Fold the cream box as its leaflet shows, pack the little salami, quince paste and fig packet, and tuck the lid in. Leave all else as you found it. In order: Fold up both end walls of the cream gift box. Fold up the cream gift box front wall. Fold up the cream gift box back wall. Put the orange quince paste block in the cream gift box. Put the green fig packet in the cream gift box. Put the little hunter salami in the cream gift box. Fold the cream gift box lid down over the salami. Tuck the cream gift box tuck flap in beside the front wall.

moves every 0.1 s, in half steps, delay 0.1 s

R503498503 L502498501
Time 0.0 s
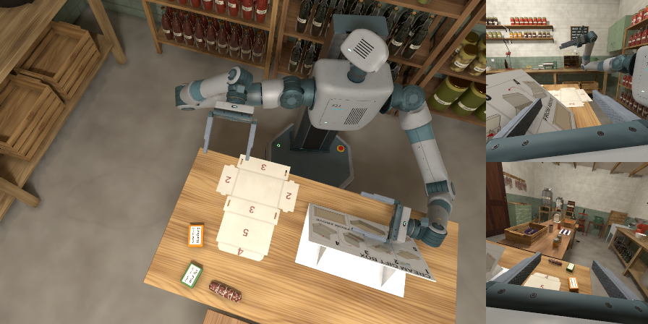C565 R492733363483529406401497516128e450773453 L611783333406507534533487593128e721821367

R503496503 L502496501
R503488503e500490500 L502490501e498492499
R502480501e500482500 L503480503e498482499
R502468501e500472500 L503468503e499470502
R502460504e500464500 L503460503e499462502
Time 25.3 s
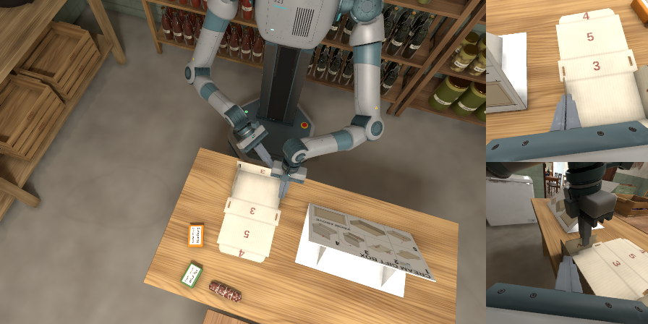C565 R539808386560553439429500430000e456789498 L547813357492595469404501527001e628765412

hold
R499502498
R505496519
R510492539
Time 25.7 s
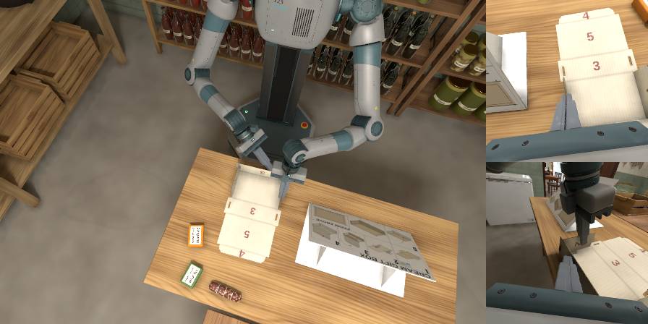C565 R539809383560553440429500430000e456789496 L547813357492595469404501526001e628765412

R510490539
R507492525
hold
hold
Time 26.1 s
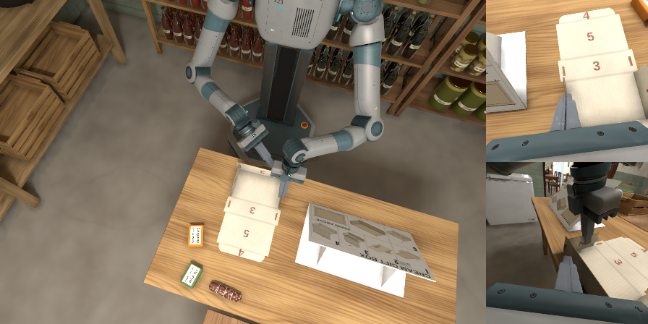C565 R540808389559553439428500430000e456790500 L547813357492595470404501527001e628765412

hold
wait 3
R501496504
hold
hold
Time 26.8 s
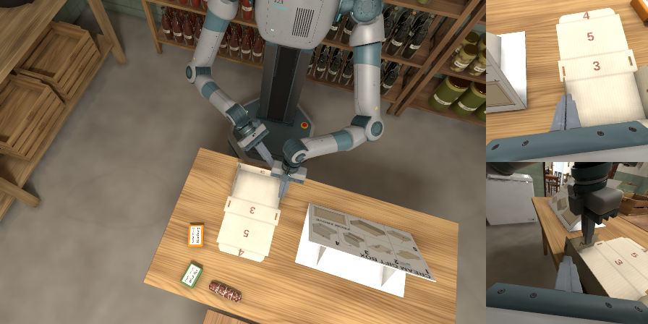C565 R540808389559553439428500430000e456790500 L547814357492595470404501527001e628765412

hold
R457498516
R413498530
R377498543
R372498545 L499498503500500500500
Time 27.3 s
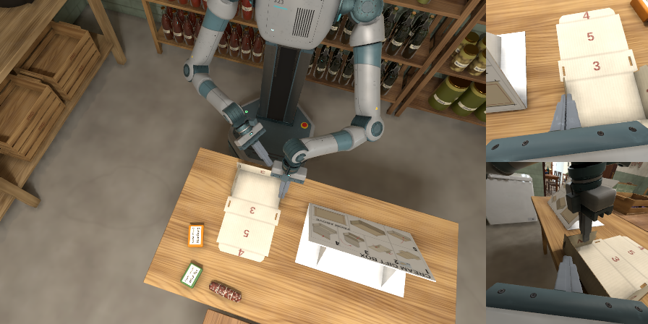C565 R531808392559553439428500430000e446787506 L547814357492595470404500527001e628765412

R373498544
R374496540
R375498524
R377498500
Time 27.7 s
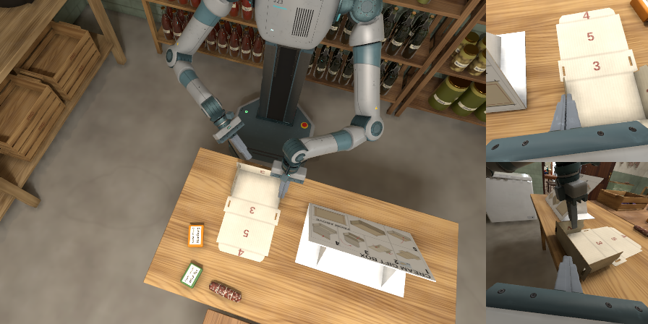C565 R512808398559553439428500430000e433779514 L547814357492595470404501527001e628765412

R394498456
R419498419
R444498388 L503490501
R459500376 L503480501
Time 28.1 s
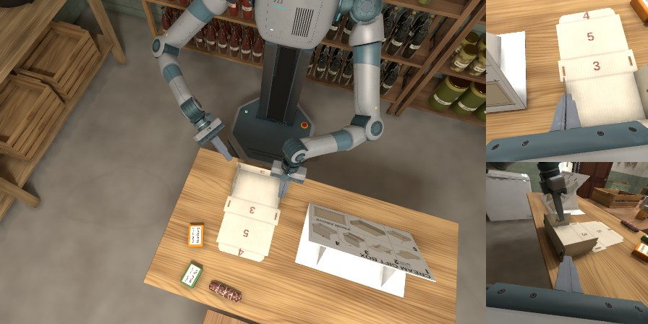C565 R492808393559553439428500430000e421769513 L547813357492595470404501527001e628765412

R469500373 L503464501e504476482
R470500372 L501452502e508462469
R470500372 L503444501e507460468
R471508374 L501446502e503468473
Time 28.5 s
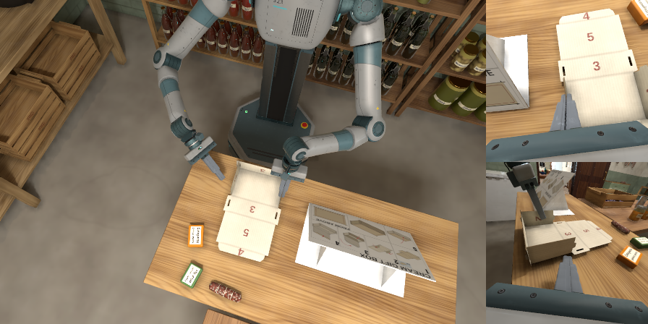C565 R485808371560553439429501430000e426769495 L547809357492595470404501527001e629762410

R480534388 L503456501e501474480
R489558406 L501468502e502476482
R498554443 L501482504e502484489
hold
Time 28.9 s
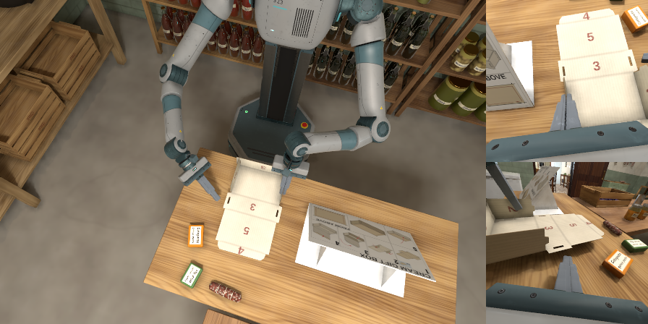C565 R481815349560553440429501430000e438768473 L547801357492595470404501527001e630756405

hold
hold
L501498502
R500500500
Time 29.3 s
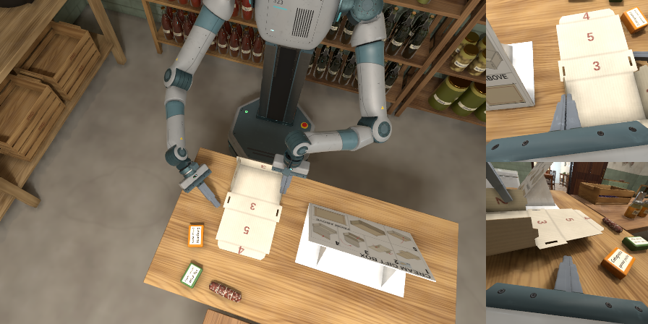C565 R481817347559553439428500430000e439769473 L547800357492595470404501527001e630756405

hold
hold
L503498501
hold
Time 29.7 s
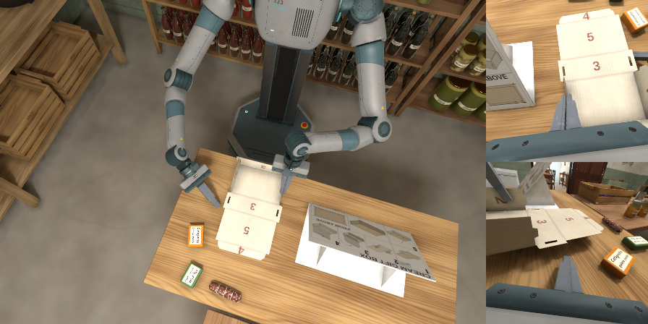C565 R481817347559553439428500430000e439769473 L547800357492595470404501527001e630756405

hold
hold
R529502492
R553504481
R559504481
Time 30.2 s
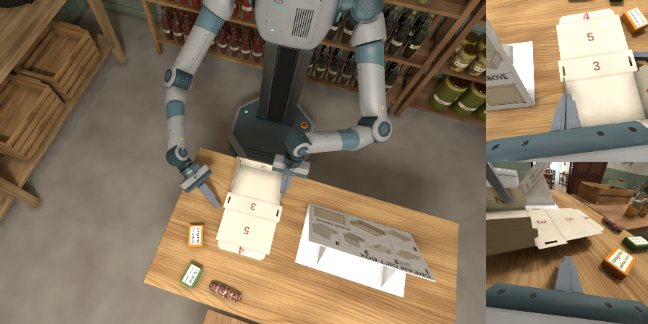C565 R483818346559553439428500430000e439769472 L547800357492595470404501527001e630756405

R540500487 L503502501
L501516502
R508496504 L501534502
R503494509 L499550503
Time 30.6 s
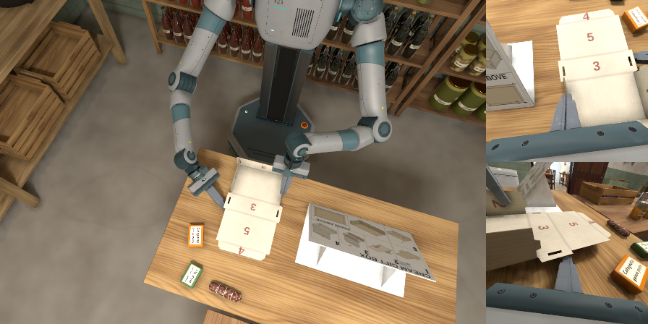C565 R490818344559553439428500431000e443769469 L547802357492595470404500527001e630756405

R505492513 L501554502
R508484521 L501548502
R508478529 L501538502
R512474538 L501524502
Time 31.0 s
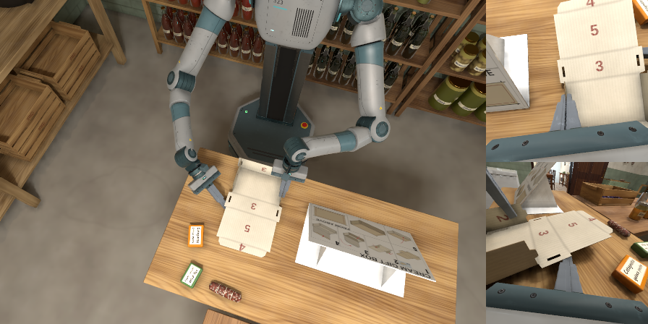C565 R491817346559553439428500431000e442770471 L547811357492595470404500527001e631759408

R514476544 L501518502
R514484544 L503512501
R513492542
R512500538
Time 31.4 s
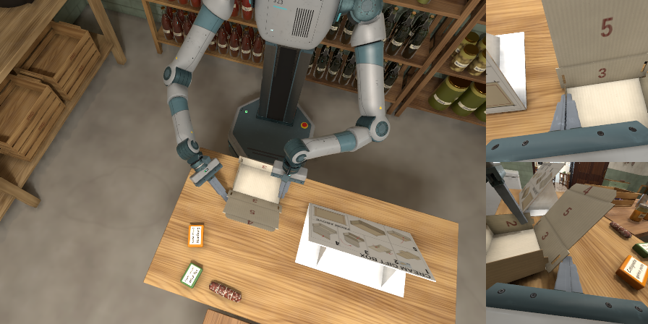C565 R492814353559553439428500431000e437770477 L547813357490595470404499528001e631760409

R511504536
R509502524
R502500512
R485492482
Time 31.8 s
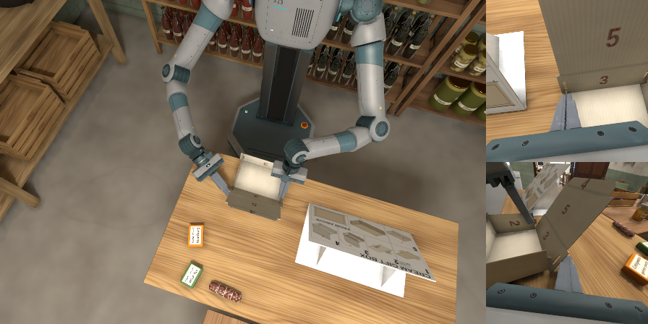C565 R494815358559553439428500431000e435771482 L547814357491595471404500529001e631761409

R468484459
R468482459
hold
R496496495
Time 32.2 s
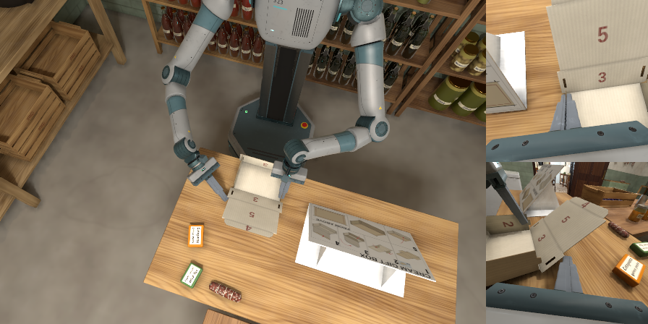C565 R489813352559553439428500430000e436769478 L547814357491595470404500528001e631760409

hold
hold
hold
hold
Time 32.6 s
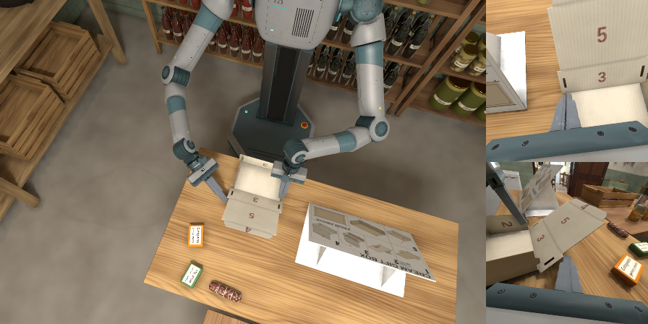C565 R489813352559553439428500430000e436769477 L547814357492595470404500527001e631761409

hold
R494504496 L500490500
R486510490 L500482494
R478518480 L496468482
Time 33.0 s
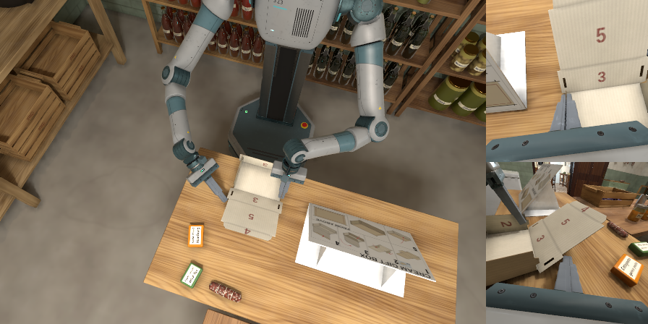C565 R489813351559553439428500430000e436769477 L547813357492595470404500527001e631760409

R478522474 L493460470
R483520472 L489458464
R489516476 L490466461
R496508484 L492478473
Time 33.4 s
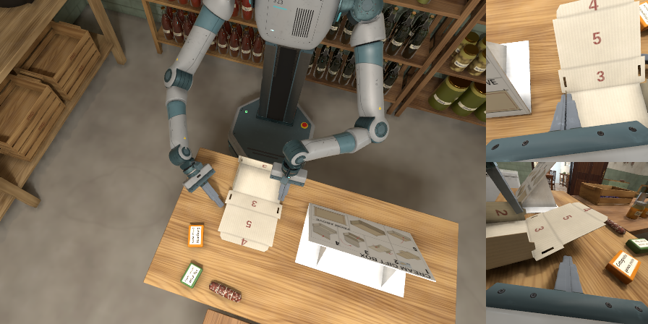C565 R485817347559553439428500430000e439769473 L545807352492595470404501527001e629757406

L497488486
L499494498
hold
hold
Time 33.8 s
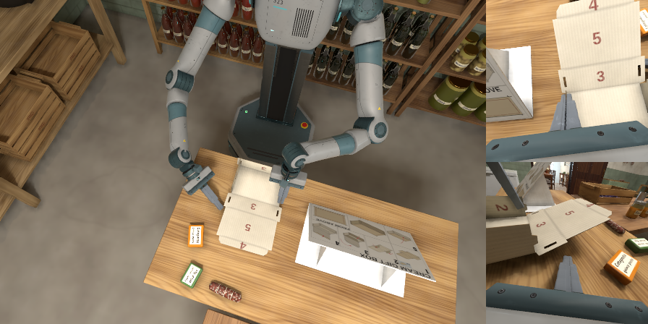C565 R485818345559553439428500430000e441768470 L545805349492595470404501527001e627755404

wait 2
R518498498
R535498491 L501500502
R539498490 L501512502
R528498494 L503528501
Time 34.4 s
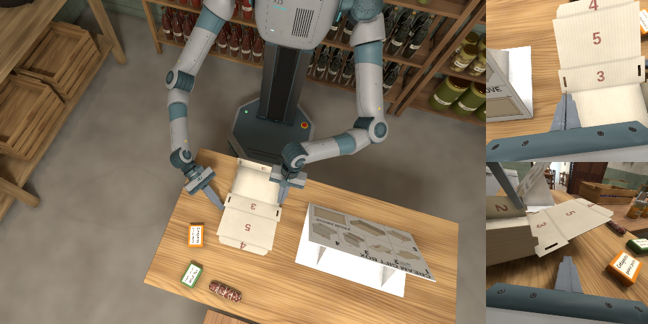C565 R487818344559553439428500430000e442769470 L545805349492595470404501527001e627755404

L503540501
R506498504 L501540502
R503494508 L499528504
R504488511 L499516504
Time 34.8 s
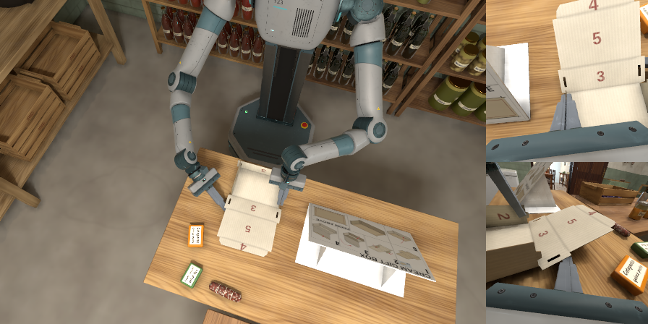C565 R490818343559553439428500431000e443769469 L545811349492595470404500527001e626757405

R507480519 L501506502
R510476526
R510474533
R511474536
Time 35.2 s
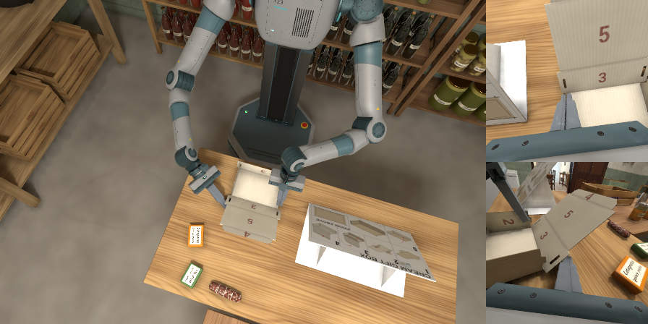C565 R491816346559553439428500431000e441769471 L545814349491595470404500527001e627758406

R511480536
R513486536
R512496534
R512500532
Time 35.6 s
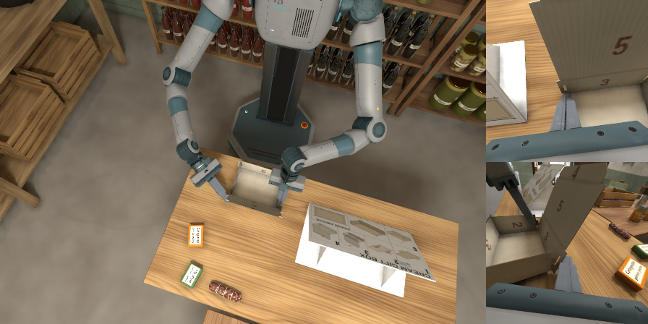C565 R492813352559553439428500431000e437769477 L545814349491595470404500528001e627758406

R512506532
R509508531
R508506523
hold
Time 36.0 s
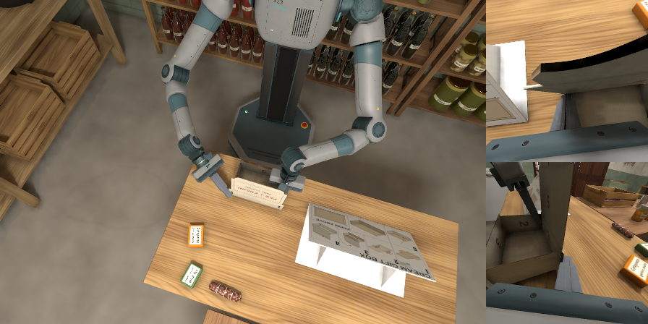C565 R494814357559553439428500431000e435771482 L545814349492595470404501529001e627758406

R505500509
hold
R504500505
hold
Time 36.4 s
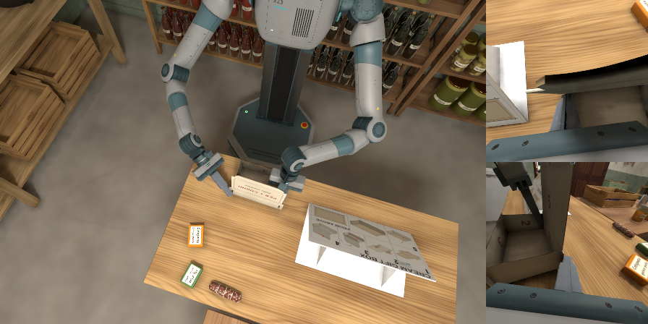C565 R494814358559553439428500431000e435771482 L545814349492595470405501530001e627758406

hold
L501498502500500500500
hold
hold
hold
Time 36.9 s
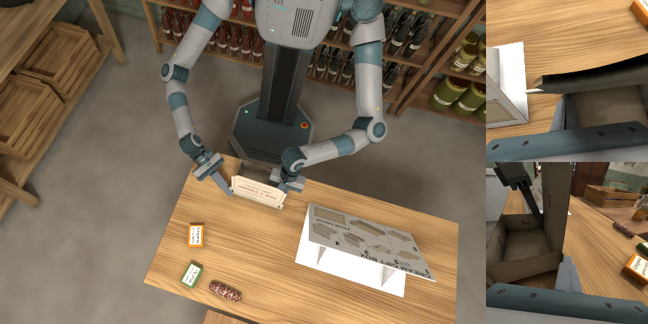C565 R494814358559553439428500431000e435771482 L545814349492595470405501532001e627758406

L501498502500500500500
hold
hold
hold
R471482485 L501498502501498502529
